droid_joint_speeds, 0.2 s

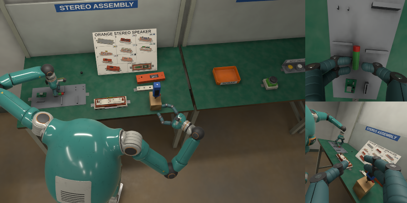R joints 14 41 75 122 137 -93 31, 291 -374 245, 48 87 -7, 80 -41 43, 35, tips 0 -26 145, 12 25 146, -12 25 146. L joints 106 98 -78 124 -82 79 -112, 429 320 40, 0 0 -100, -95 -31 0, 21, tips 0 19 129, 12 -19 130, -12 -19 130. Torso joints 345. Base. Camera -468 -360 1591, 51 3 -86, 14 -99 5

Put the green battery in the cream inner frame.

[0.00, 0.00, 0.00, 0.00, 0.00, 0.00, 0.00, 0.72, 0.000, 0.000, 0.000, 0.000, 0.000, 0.000, 0.000, 0.000, 0.000, -0.04, 0.00, -0.01, 0.00, -0.03, -0.04, -0.04, 0.83, 0.000, 0.000, 0.000, 0.000, 0.000, 0.000, 0.000, 0.000, 0.000, 0.000, 0.000, 0.000, 0.00]
